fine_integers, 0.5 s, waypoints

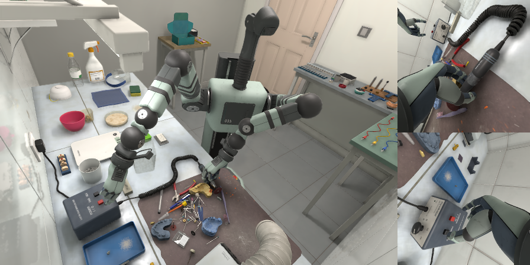R 525 -493 130, -16 -53 -83, 97 5 -22, 41, tips 12 3 104, 13 76 106, 5 37 63, -8 34 56. L 377 -129 19, 14 6 -99, -40 92 0, 28, tips 13 -19 105, 20 -60 105, 5 -59 105, -8 -34 56. Base. Camera 942 -295 728, -77 12 -62, 6 99 11
52534,-49327,12978,18598,20838,-7645,4069,1240,294,10450,1272,7558,10564,535,3687,6251,-815,3361,5564,37687,-12900,1864,-6088,29330,516,2801,1294,-1911,10459,1968,-5996,10505,515,-5949,10527,-843,-3368,5552,0,0,0

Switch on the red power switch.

54736,-50873,11231,13494,22812,-7608,4047,1252,375,10451,1277,7514,10561,537,3693,6173,-818,3360,5574,37693,-12882,1869,-6090,29330,514,2832,1283,-1921,10460,1969,-5985,10503,515,-5947,10528,-812,-3344,5614,11,-13,0
